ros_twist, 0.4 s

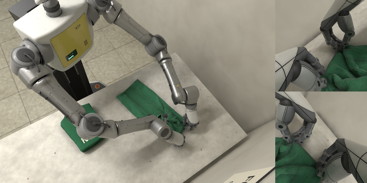R 791 10 17, -3 8 -100, 96 27 0, 0, tips 19 51 129, 24 60 133, 6 61 132, -11 63 131. L 796 127 17, -4 -7 -100, -84 54 0, 3, tips 18 -43 132, 24 -62 135, 6 -62 135, -11 -59 131. Base. Camera 748 -370 1165, -25 39 -89, 81 58 3

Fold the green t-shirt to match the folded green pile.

right_twist: {linear: {x: 0.000, y: 0.000, z: 0.000}, angular: {x: 0.00, y: 0.00, z: 0.00}}
right_gripper: {position: 0.000}
right_thumb: {thumb_x: 0.003, thumb_y: 0.017, thumb_z: -0.008}
right_index: {index_x: -0.002, index_y: -0.014, index_z: -0.005}
right_middle: {middle_x: -0.002, middle_y: -0.010, middle_z: -0.001}
right_ring: {ring_x: 0.000, ring_y: -0.007, ring_z: 0.000}
left_twist: {linear: {x: 0.000, y: 0.000, z: 0.000}, angular: {x: 0.00, y: 0.00, z: 0.00}}
left_gripper: {position: 0.000}
left_thumb: {thumb_x: 0.013, thumb_y: -0.082, thumb_z: -0.045}
left_index: {index_x: -0.008, index_y: 0.048, index_z: -0.022}
left_middle: {middle_x: -0.002, middle_y: 0.029, middle_z: -0.012}
left_ring: {ring_x: 0.000, ring_y: 0.005, ring_z: 0.000}
cmd_vel: {linear: {x: 0.000, y: 0.000}, angular: {z: 0.000}}
